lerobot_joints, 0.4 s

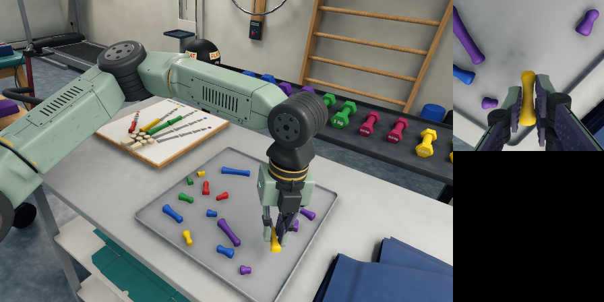R joints -9 110 87 100 70 90 -132, 587 -345 73, 0 0 -100, 65 -76 0, 14. Torso joints 567. Base. Camera 212 -480 511, 68 47 -55, 59 -80 5
{"j1.pos": -8.7, "j2.pos": 109.8, "j3.pos": 86.6, "j4.pos": 100.2, "j5.pos": 70.0, "j6.pos": 89.6, "j7.pos": -132.2, "grip.pos": 11, "t1.pos": 566.7, "forward.pos": 0.0, "left.pos": 0.0, "turn_left.pos": 0.0}

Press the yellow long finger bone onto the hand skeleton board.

{"j1.pos": -20.5, "j2.pos": 108.6, "j3.pos": 82.5, "j4.pos": 103.9, "j5.pos": 70.4, "j6.pos": 92.4, "j7.pos": -121.0, "grip.pos": 0, "t1.pos": 567.7, "forward.pos": -0.2, "left.pos": -0.1, "turn_left.pos": 0.0}
